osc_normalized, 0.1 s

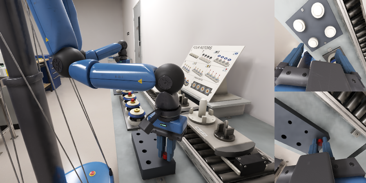R 423 -448 15, 0 0 -100, 71 -70 0, 16. L 389 339 90, 0 0 -100, 72 -70 0, 94. Base. Camera 282 -776 322, 17 93 -31, 98 -19 -3

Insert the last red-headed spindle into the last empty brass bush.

[-0.002, 0.004, 0.096, 0.000, 0.000, 0.000, 0.99, 0.000, 0.000, 0.000, 0.000, 0.000, 0.000, -1.00, 0.000, 0.000, 0.000]
